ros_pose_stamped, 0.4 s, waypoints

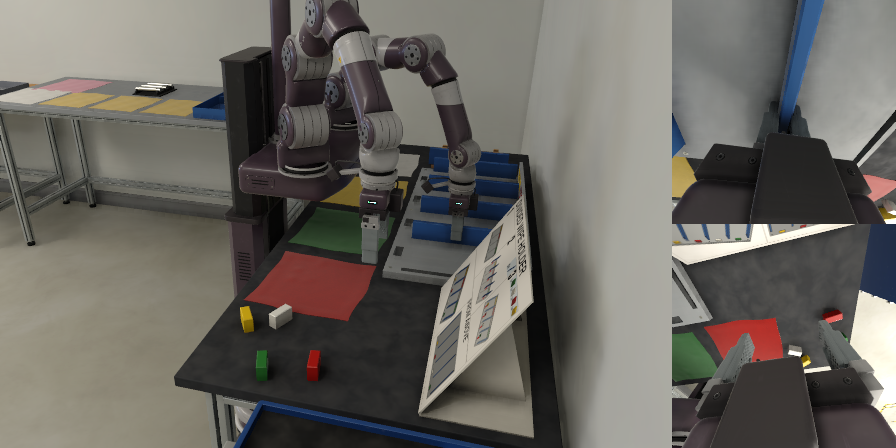R 292 -463 1061, 0 0 -100, 0 -100 0, 94. L 430 -22 886, 1 -1 -100, 0 -100 0, 18. Base. Camera 466 -1407 1567, -23 87 -44, 97 26 0
right_pose: {position: {x: 0.2921, y: -0.4633, z: 1.0606}, orientation: {x: -1.000, y: 0.000, z: 0.001, w: 0.001}}
right_gripper: {position: 0.0940}
left_pose: {position: {x: 0.4304, y: -0.0224, z: 0.8865}, orientation: {x: 1.000, y: -0.002, z: 0.006, w: 0.002}}
left_gripper: {position: 0.0182}
base: {forward: 0.0000, left: 0.0000, turn_left: 0.000}

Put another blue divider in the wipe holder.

right_pose: {position: {x: 0.2916, y: -0.4633, z: 1.0608}, orientation: {x: -1.000, y: 0.000, z: 0.001, w: 0.001}}
left_pose: {position: {x: 0.4297, y: -0.0226, z: 0.8866}, orientation: {x: 1.000, y: -0.002, z: 0.004, w: -0.002}}
left_gripper: {position: 0.0332}
base: {forward: 0.0000, left: -0.0001, turn_left: 0.000}
